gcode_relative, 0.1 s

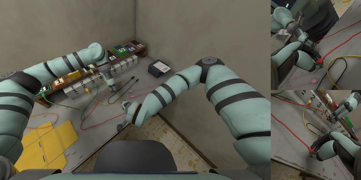R 322 48 58, 1 0 -100, 89 46 1, 8, tips 13 28 104, 20 49 105, 5 49 105. L 433 135 113, 1 1 -100, 81 58 1, 11, tips 13 -25 105, 20 -49 105, 6 -49 106. Base. Head 0 48. Camera 124 1 535, 59 0 -81, 0 -100 0

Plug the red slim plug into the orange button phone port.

T1 G91 G1 X3.6 Y-5.2 Z18.3 A0.0 B0.0 C2.4 S0.0
T2 G91 G1 X-0.5 Y-1.7 Z15.1 A0.1 B0.2 C3.8 S0.5
